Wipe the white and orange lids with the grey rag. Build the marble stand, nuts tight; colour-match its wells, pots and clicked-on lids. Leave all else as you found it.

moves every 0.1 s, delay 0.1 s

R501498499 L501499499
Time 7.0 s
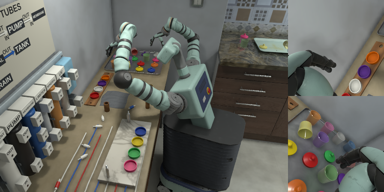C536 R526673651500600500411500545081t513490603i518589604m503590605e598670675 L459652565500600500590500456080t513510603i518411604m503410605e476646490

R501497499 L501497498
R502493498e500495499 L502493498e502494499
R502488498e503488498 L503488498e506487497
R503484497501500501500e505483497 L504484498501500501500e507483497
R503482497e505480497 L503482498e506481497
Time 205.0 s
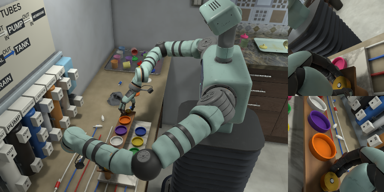C536 R479691486500600500419500442037t513515604i520564605m505564605e528642568 L461692400500600499407500464020t518476604i519444605m505444605e501638361

hold
L502498503500507500500
L502498503500511500500
L502498503500508500500
L502498503500504500500
Lt488468484i499515495
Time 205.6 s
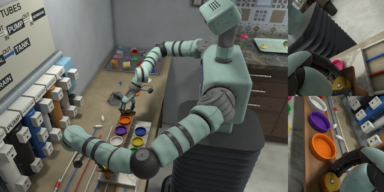C536 R479691486500600500419500442036t513515604i520564605m505564605e528642568 L461692400500600500404500471020t518477604i519444605m505444605e500638362

hold
L502498501500500500500
hold
hold
hold
L502498501500500500500
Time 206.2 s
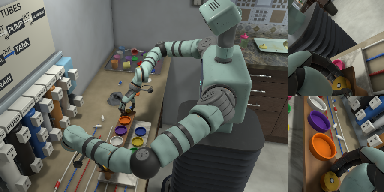C536 R479691486500600500419500442036t513515604i520564605m505564605e528642568 L461692400500600500404500471020t517477604i520444605m505444605e501638362

hold
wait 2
Lt491469485i498513496
L502498502t495485495i499507498m500507497
L502498503500502501500t500501500i501500500m500501500
L502498503500500501500i500499500m500499500
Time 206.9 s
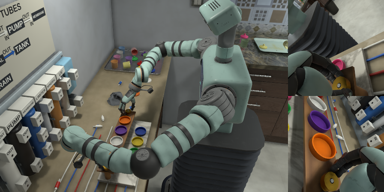C536 R479691486500600500419500442036t513515604i520564605m505564605e528642568 L461692400500600500405500470020t518477604i520444605m505444605e501638362

L502498502500493500500t498501500i500498500m500498500
L502499502500473500500t497501500i500498500m500497500
L502499501500453500500t497502500i500497500m500496500
L502498500500444500500t496506500i500494500m500494500
L502498500500443500500t496505499i500496500
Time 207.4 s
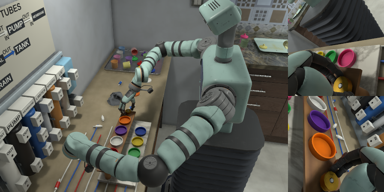C536 R479692486500600500419500442036t513515604i520564605m505564605e528642568 L461692400500600499431500427029t516482604i521440605m505440605e506639356

L501498500501442501500t496504499
L501499501501444501500t498501500m500497501
L500499501501456501500t499499501
L500498501501469501500
L501498501501483500500
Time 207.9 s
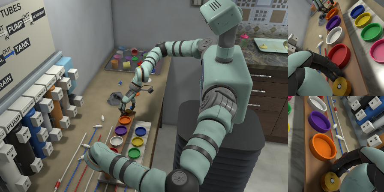C536 R479691486500600500419500442036t513515604i520564605m505564605e528642568 L461692400500600500520500402036t513486604i520437605m505436605e523635340

hold
hold
Lt500496500i500502501m500503500
L501499500499500500500t500491500i500508501m500509500
Lt500495499i499503500m500503499
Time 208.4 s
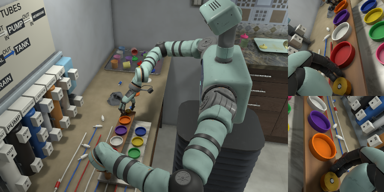C536 R479691486500600500419500442036t513515604i520564605m505564605e528642568 L461692400500600500529500404033t513483605i521438605m505438606e526633339

Lt501482495i499508498m500508497
L502498501500501500500t503470488i498513495m500512494
Lt504469487i498514496m500513495
Lt505467485i498515495m499514494
L502497503500502501500t505465482i498517494m499516493
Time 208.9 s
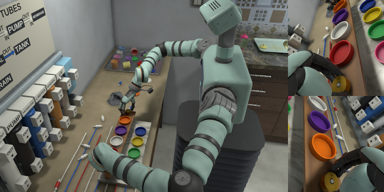C536 R479691486500600500419500442036t513515604i520564605m505564605e528642568 L461692400500600500529500404021t512477604i520443605m505443604e526633339

L502497503500512501500t506463481i498518493m499517493
L501497503500522500500m500516493
L501497503500528500500
L503497502500529500500
L504497502500519500500t499464481m500513494
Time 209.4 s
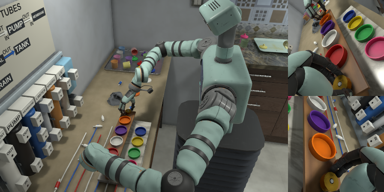C536 R479692486500600500419500442036t513515604i520564605m505564605e528642568 L461692400500600500496500400020t519477604i520442605m504446604e521637342

hold
L505497502
Lt494465482i498520493
L502498501500500500500
Lt494465482i497519493
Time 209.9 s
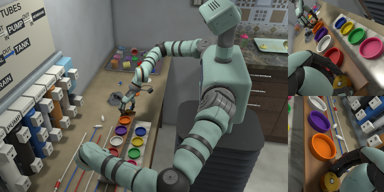C536 R479691486500600500419500442036t513515604i520564605m505564605e528642568 L461692400500600500486500401019t520476604i521442605m503446604e519638344

hold
Lt493465482
L501498501500500500500
hold
Lt492466482
hold
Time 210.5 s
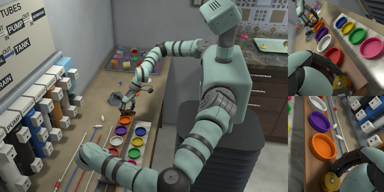C536 R479691486500600500419500442036t513515604i520564605m505564605e528642568 L461692399500600500487500401019t519476604i521442605m503446604e519638344

L501498501500500500500
hold
Lt492466482
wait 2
R501491501t500496500i500504500m500504500 L502498502500502500500t496480493i498511497m501508497
R501482501 L503497503500504500500t500498500i500501500m500501500
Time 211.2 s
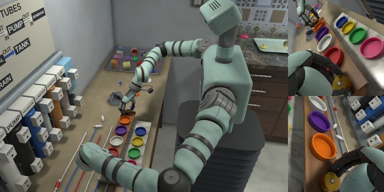C536 R479691486500600500419500442036t513515604i520564605m505564605e528642568 L461692399500600500488500401019t516476604i521442605m503445604e519638344

R501474501 L504497503t501501500i500499500m500499500
R502468501 L504496503t500501499i500498500m500498500
R503463501 L503489502t499500499i500498500m500497500
R503460501 L502481501t499500499i500497500m500497500
R501460501 L502473501t498507500i500492500m501492500
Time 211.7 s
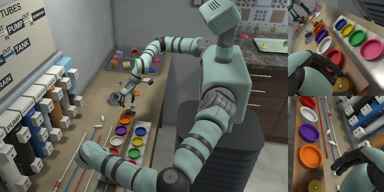C536 R479679486500600500419500442044t512511604i520568605m505568605e526632569 L461691400500600500485500401026t517480604i521440605m503444604e519637344

R500463500 L501466501t497510501i500491501m501491501
R501471500 L501461500i499494500m502492501
R501480501 L501458500t497504501i499499500
R501490501 L501455501t498501500
L502453502
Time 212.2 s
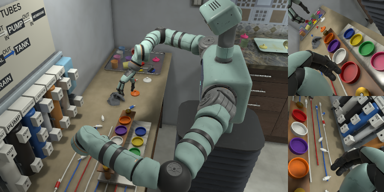C536 R479660486500600500419500442044t512511604i520568605m505568605e525620569 L461672400500600500485500401043t514489605i520432605m505433605e518628342

L502455501
L501459501
L501469501
L501479500
L501489500
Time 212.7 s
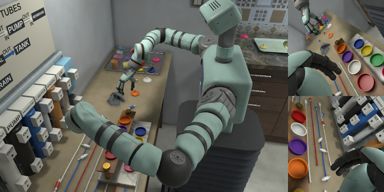C536 R479660486500600500419500442044t512511604i520568605m505568605e525620569 L461650400500600500485500401043t513489604i520433605m505433605e517618343

hold
hold
R502498501 B500499501
L502498501 B497494507
B493484518
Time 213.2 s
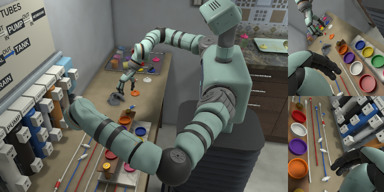C536 R479660486500600500419500442044t512511604i520568605m505568605e525620570 L461647400500600500485500401043t513489604i520433605m505433605e517617343

B489472530
B485461541
B482452551
L503497505 B480446557
B478442561
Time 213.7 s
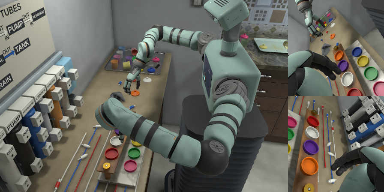C536 R487659488500600500427500432044t512511604i520568605m505568605e522620578 L480647400500600500497500400043t513489604i520433605m505433605e542617351

B478442562
B480444560
B481448555
B483455548
B487465538
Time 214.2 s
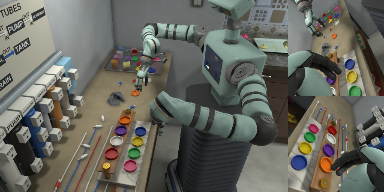C536 R499660496500600500446500416044t512511604i520568605m505568605e512620589 L514647409500600500522500402043t513489604i520433605m505433605e584618374

B491475527
B494487515
hold
hold
hold
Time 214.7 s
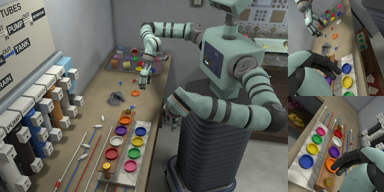C536 R502660498500600500452500412044t512511604i520568605m505568605e508620592 L523647413500600500529500404043t513489604i520433605m505433605e598618385

hold
hold
hold
hold
hold
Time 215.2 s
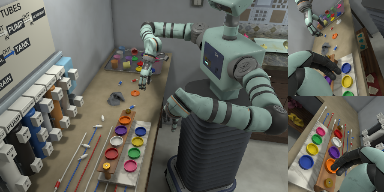C536 R502659498500600500452500412044t512511604i520568605m505568605e508620593 L524647412500600500529500404043t513489604i520433605m505433605e598617385

hold
R501501500 L501501500
R501506502e498505500 L501505502e497510500
R501513502e497511500 L500512503e496519499
R500519502e496517499 L500519502e496523499
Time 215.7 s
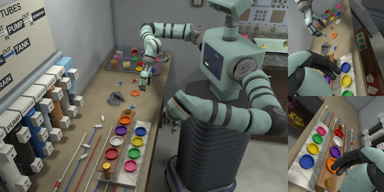C536 R503662498500600500452500412044t512511604i520568605m505568605e508621592 L524650412500600500529500404043t513489604i520433605m505433605e598619385

R499522501e495518499 L500522500500500500500e498522498
R500523501500500499500e494521499 L500523500e497524498
R501520501e494521499 L501520501e497523498
R501516501e494518499 L501516502e498520498
R501516501e494518499 L501516502500500500500e497519498
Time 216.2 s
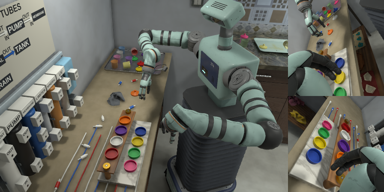C536 R502675497501600500452501412044t512511604i520568605m505568605e505632592 L523663412500600500529500404043t513489604i520433605m505433605e598632384

R501518502e494519499 L501517502e497520498
R501517501e493518499 L501517501e497519498
R501518501e492520498 L501518501e498521498
R501519501e492521499 L502519501e498522498
R501518501e492519499 L502517501e498520498
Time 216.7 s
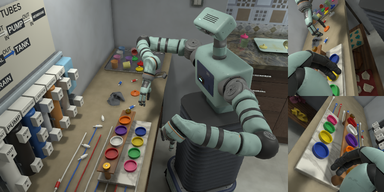C536 R502686497501600500452501412044t512511604i520568605m505568605e501642592 L523674412500600500529500404043t513489604i520433605m505433605e598642382

R501514502500500501500e492517498 L502514501e498518498
R502509502e493513499 L502509502e498515498
Re496504499 L502501502e499508499
R502497501 Le498502500
hold
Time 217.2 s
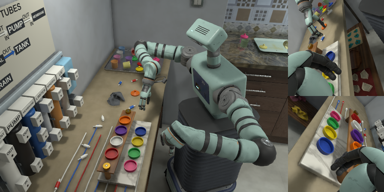C536 R502692498500600500452500412044t512511604i520568605m505568605e497649591 L523679412500600500529500404043t513489604i520433605m505433605e598649381

hold
hold
R496501510500501500500t500498500i500501500m500501500 L500500501
R492500520501502500500t500493500i500507500m500507500
R488499533502504501500t500489500i500511500m500511500
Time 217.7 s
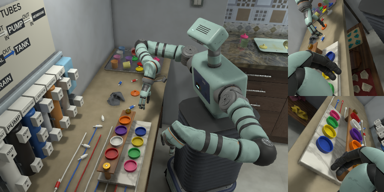C536 R501692500500600500451500413045t512510604i520568605m505568605e498648593 L523679412500600500529500404043t513489604i520433605m505433605e598649381

R486499543502506501500
R485500549502507500500
R485500551503506500500
R487499550504506501500
R488499551504507501500
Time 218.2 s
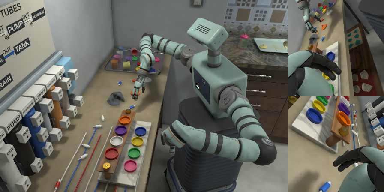C536 R493692525499600505442503419066t512500604i520578605m505579605e509645614 L523679412500600500529500404043t513489604i520433605m505433605e598649381

R489499551503507501500
R490499551503507501500
R491500551503507501500
R492500552503507501500
R493499552504507501500
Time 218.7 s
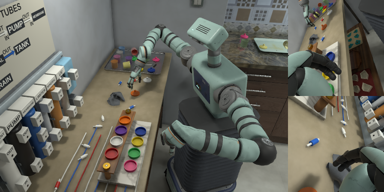C536 R487692553498599510431506427066t512500604i520579605m505579605e530638633 L523679412500600500529500404043t513489604i520433605m505433605e598649381

R494499551504506501500
R494499551503506501500
R495499552503507501500
R496499552503507502500
R496499552503507502500
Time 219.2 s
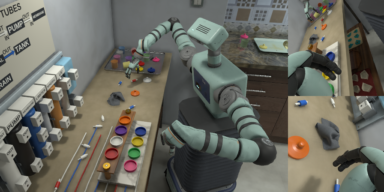C536 R483692582497599516423508437066t512500604i520579605m505579605e552629639 L523679412500600500529500404043t513489604i520433605m505433605e598649381

R497500552504507501500e523494501
R498499551503507502500
R498499551503507502500
R499499552504506502500
R499499552503506502500
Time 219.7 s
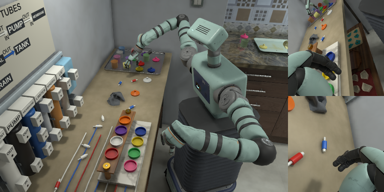C536 R481692611496598521415508448066t512500604i520579605m505579605e566624639 L523679412500600500529500404043t513489604i520433605m505433605e598650381

R499499552503507502500
R500499552504507502500
R501499552504507502500e505505502
R501498552503507502500
R501499552503506502500
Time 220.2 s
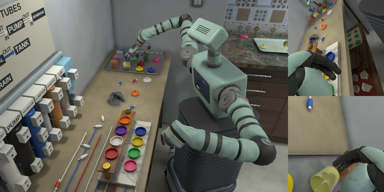C536 R480692640496596527409507460066t512500604i520579605m505579605e572624640 L523679412500600500529500404043t513489604i520433605m505433605e598650381

R501499552503506503500
R501499552503507503500
R502499552503507503500
R502499551504507503500
R502498551504506503500
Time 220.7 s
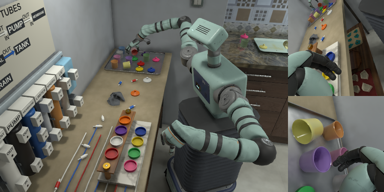C536 R481693670495595532404504472066t512500604i520579605m505579605e571628641 L523679412500600500529500404043t513489604i520433605m505433605e598650381

R502499551503506503500
R502502549503506503500
R502506544503506502500
R501510531502504502500
R500511517502502501500
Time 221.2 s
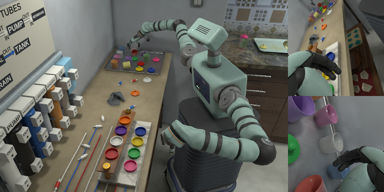C536 R482695696494593536402501482066t512500604i520579605m505579605e563634643 L523679413500600500529500404043t513489604i520433605m505433605e598650381

R500506506
R501500501
L502499499500500501500
hold
hold
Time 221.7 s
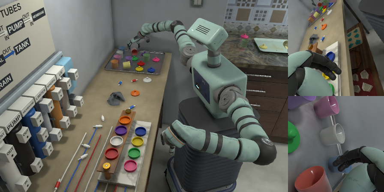C536 R482698699494592538401500483066t512500604i520579605m505579605e559635643 L523679412500600500529500404043t513489604i520433605m505433605e598650381

hold
hold
R501498498
R501498497
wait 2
R502505500
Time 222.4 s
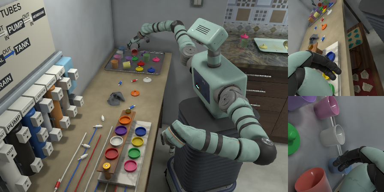C536 R482697699494592538401500484066t512500604i520579605m505579605e560635643 L523679412500600500529500404043t513489604i520433605m505433605e598650381

R502511501501501501500
R502514501
R501515499500500500500
R501512499
R501507500
